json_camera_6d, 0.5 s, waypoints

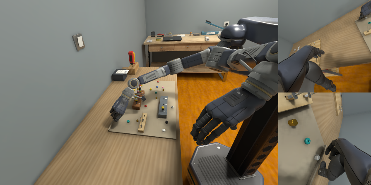R -145 155 818, -53 67 52, -11 55 -83, 12, tips 18 28 106, 17 66 107, 7 43 74, -10 40 66, -22 39 59. L 213 107 380, 8 83 55, 98 -15 8, 96, tips 15 12 123, 21 -106 124, 4 -106 125, -13 -107 122, -28 -104 102. Base. Camera 1402, -8 -83 -55
{"right": {"position": [-0.145, 0.155, 0.818], "rotation": [0.840, 0.499, 0.213, -0.114, 0.546, -0.830], "gripper": 0.012, "thumb": [0.018, 0.028, 0.106], "index": [0.017, 0.066, 0.107], "middle": [0.007, 0.043, 0.074], "ring": [-0.010, 0.040, 0.066], "little": [-0.022, 0.039, 0.059]}, "left": {"position": [0.213, 0.107, 0.380], "rotation": [-0.154, -0.530, 0.834, 0.985, -0.154, 0.084], "gripper": 0.096, "thumb": [0.015, 0.012, 0.123], "index": [0.021, -0.106, 0.124], "middle": [0.004, -0.106, 0.125], "ring": [-0.013, -0.107, 0.122], "little": [-0.028, -0.104, 0.102]}, "base": [0.000, 0.000, 0.000]}

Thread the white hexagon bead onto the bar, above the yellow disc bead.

{"right": {"position": [-0.143, 0.178, 0.835], "rotation": [0.835, 0.504, 0.221, -0.109, 0.546, -0.831], "gripper": 0.012, "thumb": [0.018, 0.027, 0.106], "index": [0.017, 0.066, 0.107], "middle": [0.007, 0.043, 0.074], "ring": [-0.010, 0.040, 0.066], "little": [-0.021, 0.039, 0.059]}, "left": {"position": [0.214, 0.106, 0.380], "rotation": [-0.154, -0.530, 0.834, 0.984, -0.155, 0.083], "gripper": 0.096, "thumb": [0.015, 0.012, 0.123], "index": [0.021, -0.106, 0.124], "middle": [0.004, -0.106, 0.125], "ring": [-0.013, -0.107, 0.122], "little": [-0.028, -0.104, 0.102]}, "base": [0.000, 0.000, 0.000]}
